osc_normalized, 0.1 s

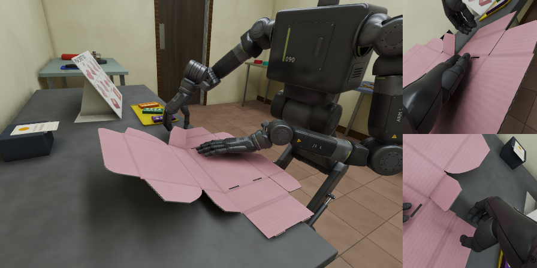R 418 -230 818, -16 2 -99, 98 -12 -17, 36, tips 15 21 124, 21 72 125, 4 72 125, -12 73 122, -27 75 109. L 335 -44 737, 24 -22 -94, -70 63 -33, 29, tips 55 -104 74, 27 -143 97, 5 -153 102, -18 -145 97, -40 -123 85. Base. Camera 764 412 1143, -52 -74 -43, -83 56 5

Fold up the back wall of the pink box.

[0.004, 0.001, 0.031, 0.000, 0.000, 0.000, 0.26, 0.000, 0.000, 0.000, 0.000, 0.000, 0.000, 0.000, 0.000, 0.000, 0.000, 0.000, 0.000, 0.000, 0.000, 0.000, 0.000, 0.000, 0.000, 0.000, 0.000, 0.000, 0.45, 0.000, 0.000, 0.000, 0.000, 0.000, 0.000, -0.009, 0.000, -0.002, 0.000, 0.000, 0.000, 0.000, 0.000, 0.000, 0.000, 0.000, 0.000]
